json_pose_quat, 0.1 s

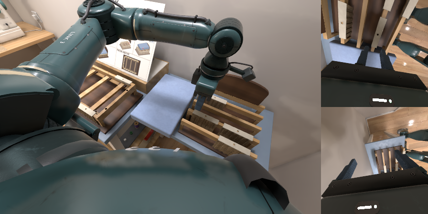R 548 -258 350, 0 -1 -100, -100 0 0, 110. L 402 69 136, 0 1 -100, -100 -6 0, 34. Base. Head 31 52. Camera 94 39 463, 53 32 -78, 52 -85 0
{"right": {"position": [0.548, -0.258, 0.350], "rotation": [0.001, 0.708, -0.706, 0.002], "gripper": 0.110}, "left": {"position": [0.402, 0.069, 0.136], "rotation": [0.003, -0.726, 0.687, 0.001], "gripper": 0.034}, "base": [0.000, 0.000, 0.000], "head": [0.548, 0.900]}

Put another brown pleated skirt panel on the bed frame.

{"left": {"position": [0.402, 0.039, 0.117], "rotation": [0.002, -0.702, 0.712, -0.003]}}
